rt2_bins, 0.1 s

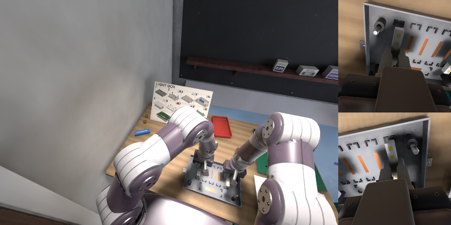R 382 -190 38, -1 0 -100, 1 -100 0, 15. L 380 -36 58, -1 0 -100, 0 -100 0, 15. Base. Camera 21 24 790, 68 23 -70, 32 -95 0

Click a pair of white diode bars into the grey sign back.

0 127 128 128 128 128 128 235 127 128 126 128 128 128 233 128 128 128
